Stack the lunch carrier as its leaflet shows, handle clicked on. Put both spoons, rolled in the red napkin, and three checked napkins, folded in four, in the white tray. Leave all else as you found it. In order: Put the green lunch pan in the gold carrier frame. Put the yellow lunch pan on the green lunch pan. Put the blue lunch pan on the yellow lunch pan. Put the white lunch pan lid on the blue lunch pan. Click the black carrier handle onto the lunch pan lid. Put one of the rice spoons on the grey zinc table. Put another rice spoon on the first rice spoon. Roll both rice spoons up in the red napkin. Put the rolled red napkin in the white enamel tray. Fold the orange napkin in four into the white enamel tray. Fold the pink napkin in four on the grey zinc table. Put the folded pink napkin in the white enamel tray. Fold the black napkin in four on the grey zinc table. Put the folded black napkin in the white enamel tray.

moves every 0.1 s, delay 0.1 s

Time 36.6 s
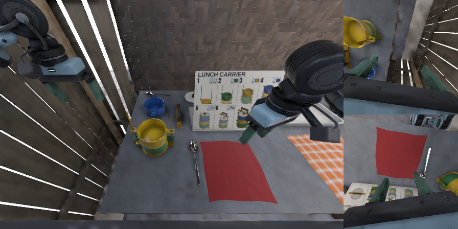C546 R562577297500600500406500467060e631534264 L425564326500600500400500501110e376525269 E500546

hold
B501499498
B503498497
B504498496
B505498495
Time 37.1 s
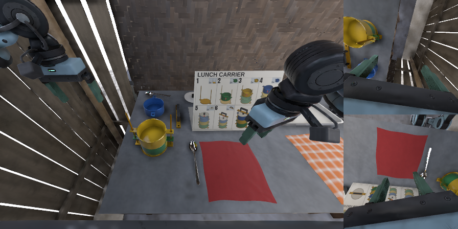C546 R562577297500600500406500467060e631534264 L425564326500600500400500501110e376525270 E500546

B505498493
B506497492
B507497492
B508497491
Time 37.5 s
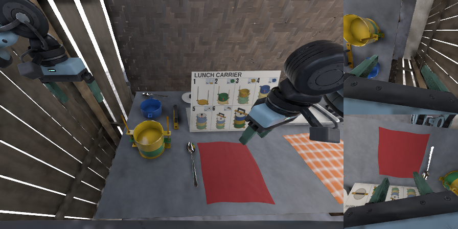C546 R562577297500600500406500466060e631534264 L425564326500600500400500501110e376525270 E500546

B508496490
B509496490
B509496489
B510496489
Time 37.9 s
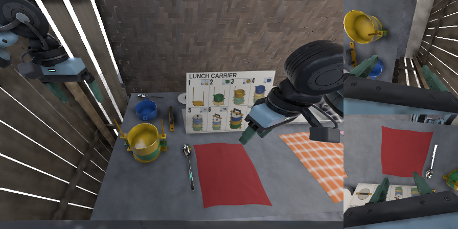C546 R562577297500600500406500466060e631534264 L425564326500600500400500501110e376525270 E500546

B510496488
B510496488
B510495488
B509495489
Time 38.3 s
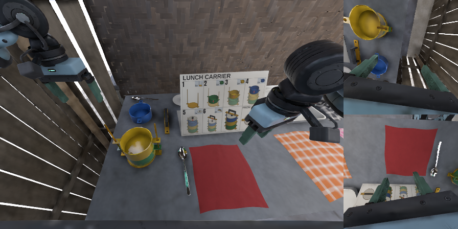C546 R562577297500600500406500466060e631534264 L425564326500600500400500501110e376525270 E500546

B509496489
B509496490
B509496490
B508497491
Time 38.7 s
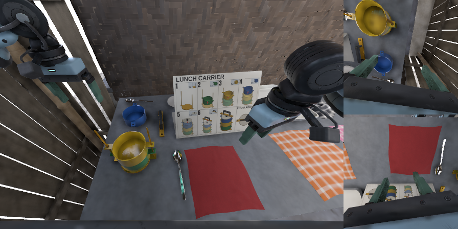C546 R562577297500600500406500466060e631534264 L425564326500600500400500501110e376525270 E500546

B507497491
B506497492
B506497493
B505498495
